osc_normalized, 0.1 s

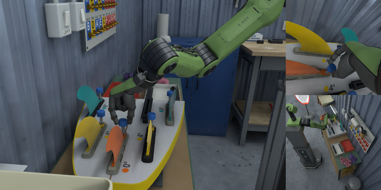R 465 -527 159, 0 0 -100, -16 -99 0, 4, tips 3 34 124, 26 61 126, 7 44 70, -10 42 61. Base. Camera 1016 -198 485, -84 -41 -36, -44 90 1

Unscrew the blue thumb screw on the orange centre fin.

[0.000, 0.000, 0.000, 0.000, 0.000, 0.000, 1.00, -0.023, -0.033, 0.006, 0.020, 0.033, 0.009, 0.000, 0.000, 0.000, 0.000, 0.000, 0.008, 0.000, 0.000, 0.000]
